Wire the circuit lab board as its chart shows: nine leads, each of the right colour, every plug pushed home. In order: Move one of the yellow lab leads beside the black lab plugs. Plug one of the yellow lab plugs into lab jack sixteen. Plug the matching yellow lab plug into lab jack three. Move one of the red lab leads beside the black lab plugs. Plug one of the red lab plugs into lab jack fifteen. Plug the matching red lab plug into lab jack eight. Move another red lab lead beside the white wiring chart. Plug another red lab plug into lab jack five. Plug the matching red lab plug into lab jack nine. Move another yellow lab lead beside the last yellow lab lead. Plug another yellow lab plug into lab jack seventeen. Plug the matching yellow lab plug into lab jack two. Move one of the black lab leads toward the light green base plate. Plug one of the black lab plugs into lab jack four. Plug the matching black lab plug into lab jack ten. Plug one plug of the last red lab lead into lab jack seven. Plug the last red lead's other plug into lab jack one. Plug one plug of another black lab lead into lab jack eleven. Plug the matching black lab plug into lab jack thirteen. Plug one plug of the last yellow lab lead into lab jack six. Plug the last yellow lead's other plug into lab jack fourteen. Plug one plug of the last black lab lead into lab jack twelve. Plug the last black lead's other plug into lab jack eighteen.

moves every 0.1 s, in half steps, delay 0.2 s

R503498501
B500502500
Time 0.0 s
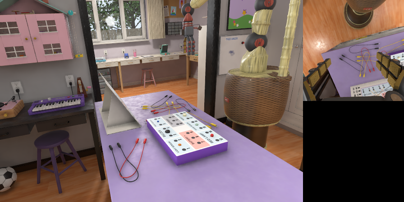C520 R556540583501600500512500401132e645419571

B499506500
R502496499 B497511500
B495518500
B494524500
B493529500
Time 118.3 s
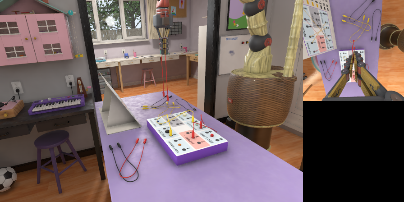C520 R511525511500600500595500532002e609434545

R474468478498566501500
R469480474498572501500
R466492473499574498500
R467496475500574500500
R474498478498566501500
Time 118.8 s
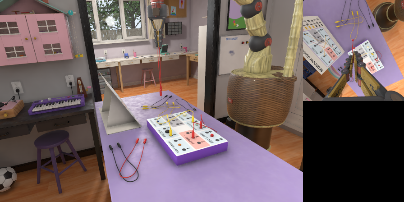C520 R504514505500600500597500475002e603438541

R479500484498556501500
R484520488498548501500
R486546487498540501500
R486562487498536501500
R488568491500530500500
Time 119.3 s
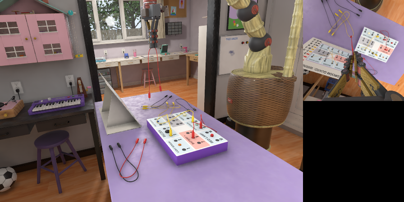C520 R496516499501600500567500426002e595445537

R494566497501518502500
R501564502
R506564503
R505564504498500501500
R499566507
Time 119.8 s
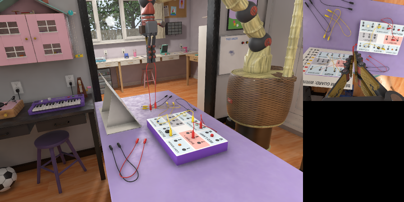C520 R493535496500600501549500413002e591451534

R495564515
R490560531
R484552548
R471538567
R460532580
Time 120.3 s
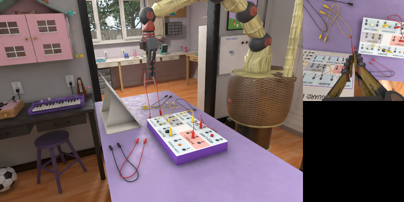C520 R492553499500600500549500413002e587455535

R454532588
R454538588
R454546588
R454554586
R458566584
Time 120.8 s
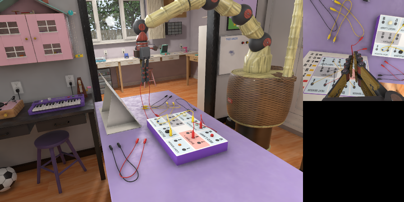C520 R481564520501600499549499413002e579463544

R459574581
R464586574
R468592564
R473600557
R476602551
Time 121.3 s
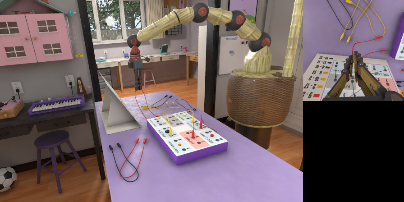C520 R468583541501600499549499413002e567479553

R483602542
R485592534
R491572524
R496548514
R500522504
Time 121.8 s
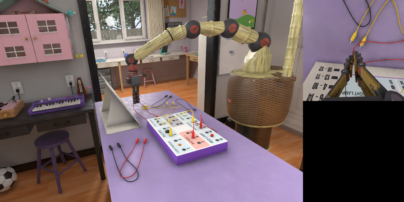C520 R461611554501600499549499413002e559501559

hold
hold
hold
hold
hold
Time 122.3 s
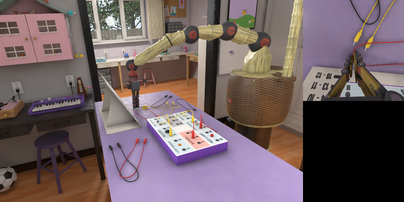C520 R460618555500600500549500413002e558507560

R502496499
hold
hold
hold
R504496500500500500518
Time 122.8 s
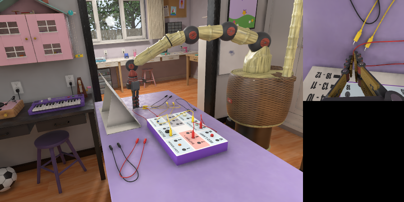C520 R460618555500600500549500413002e558507560

R506496499
R505496497
R505496497
R508496493
R509490492
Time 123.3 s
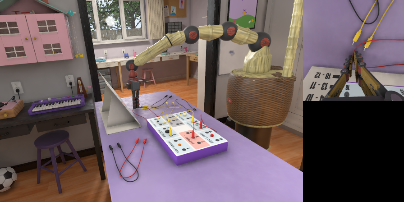C520 R461618554500600500549500413006e558507559

R510466490
R509440488500500500506
R512420481500506500500
R520418475500516500500
R527440459500540500500
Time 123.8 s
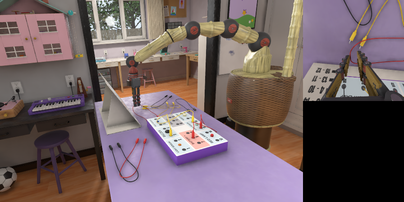C520 R462610552500600500549500413026e560501558

R535470444499564498500
R537490435499574498500
R537494435499576498500
R540492436497578499500
R538490437498578501500
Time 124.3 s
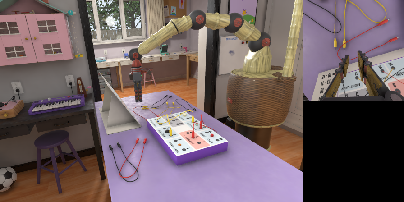C520 R470600538500600500502500400026e565487552

R538490437498578501500
R538492437499576498500
R538494442499574498500
R534494446497568499500
R526494460497552499500
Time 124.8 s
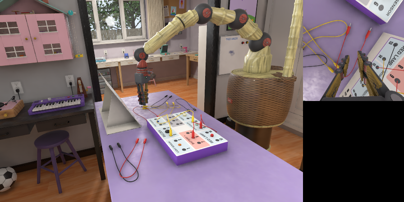C520 R480599520500600501436500424026e570480543

R517494474497534499500
R511496487500518500500
R505496497500506500500
hold
hold
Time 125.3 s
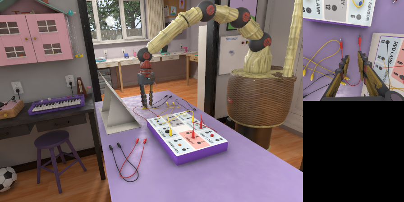C520 R485598512500600500413500451026e573477538

hold
hold
R502496503
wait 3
R499516487500502500500
R496538472500504500500
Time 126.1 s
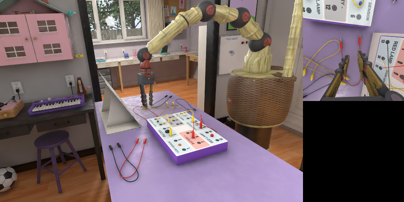C520 R484598512500600500413500451026e573477538

R495556459500504500500
R491558457498504501500
R496556468498504501500
R500548484
R502536496
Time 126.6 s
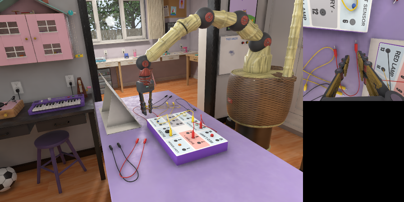C520 R483607505501600500412501453026e570487533

R503528501
R501514502
hold
R503502501500500500484
hold
